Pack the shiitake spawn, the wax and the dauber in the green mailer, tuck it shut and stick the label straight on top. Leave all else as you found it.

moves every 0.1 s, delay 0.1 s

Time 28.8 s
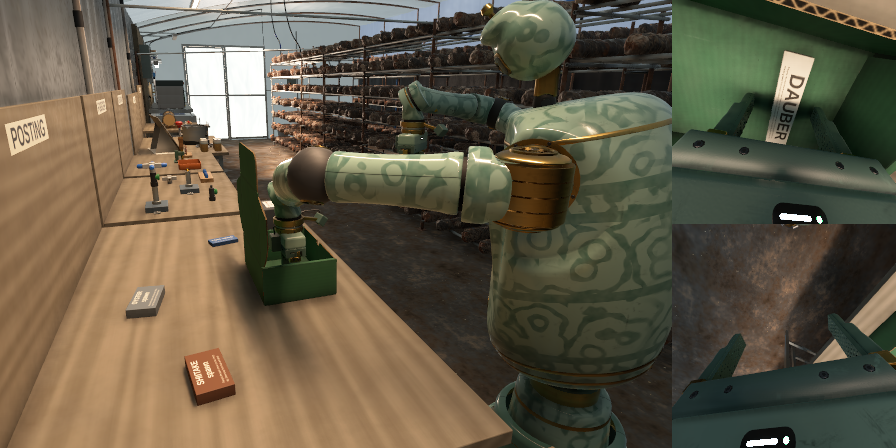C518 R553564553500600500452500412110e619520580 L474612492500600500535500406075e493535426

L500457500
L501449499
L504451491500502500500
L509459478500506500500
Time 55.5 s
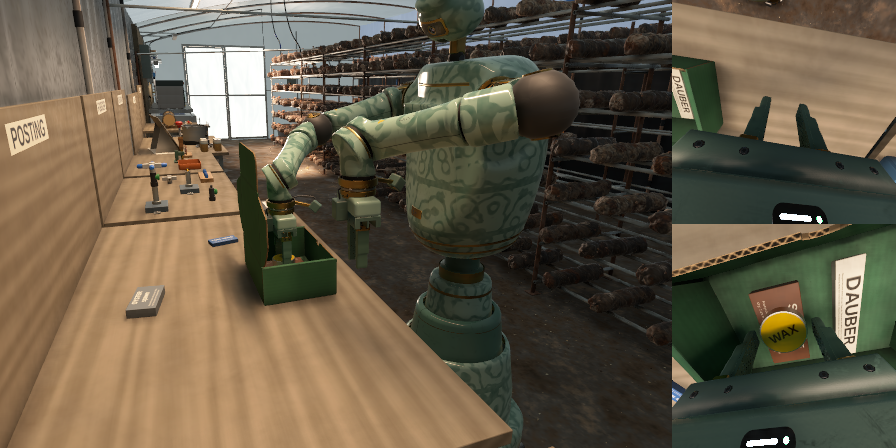C518 R468606509500600500534500406071e487532577 L510579442500600500527500404032e571507407

L500499500500500500497
L500499500
L500499500500500500497
hold
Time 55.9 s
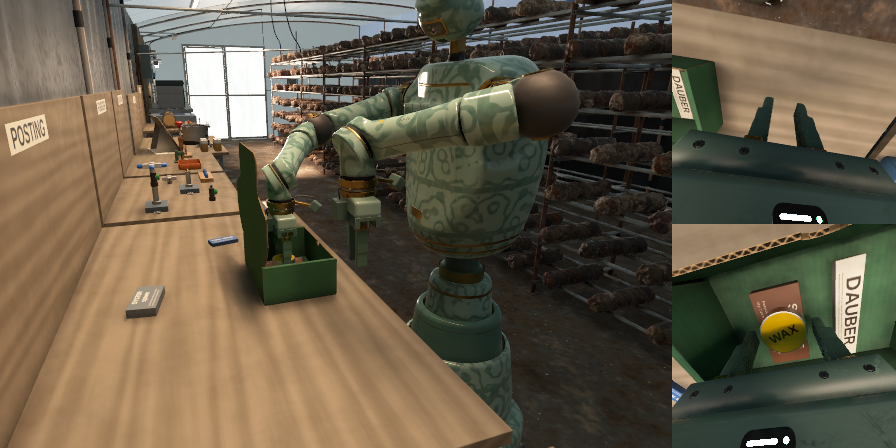C518 R468606509500600500534500406071e487532577 L510579442500600500527500404026e571507407

R500496501 L500500501500501501500
R500481500e495485502 L496499500501504503500
R500464500 L491497500503507506500
R499453503499498501500 L488496500504510509500
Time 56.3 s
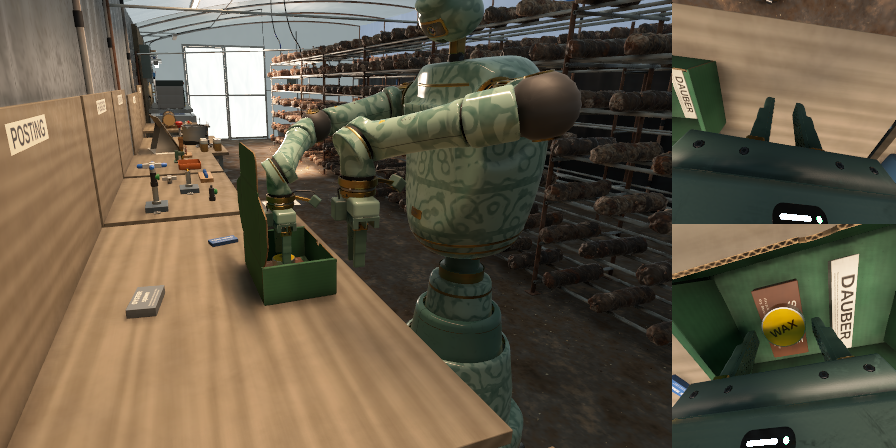C518 R468601509500600500534500406071e486529577 L508579442497600501523502403026e571507407

R497450507496495502500 L487496500505512510500
R495461514493491503500 L486496500505512510500
R492475519491488504500 L485495500505512510500
R491485521489486504500 L486496501505512510500
